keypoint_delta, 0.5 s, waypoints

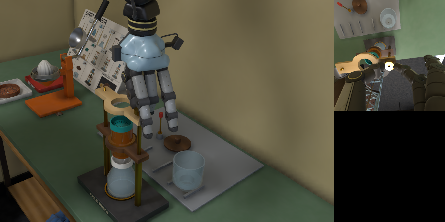R -37 436 753, -1 100 1, 50 1 -87, 20, tips 0 -23 175, 30 98 175, 0 21 178, -30 98 175. Base. Camera 771, 3 51 86, 100 -6 0

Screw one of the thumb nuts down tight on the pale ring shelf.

R500501501533501485467500511t500508498i500500500m500488495r500500500 B500500500
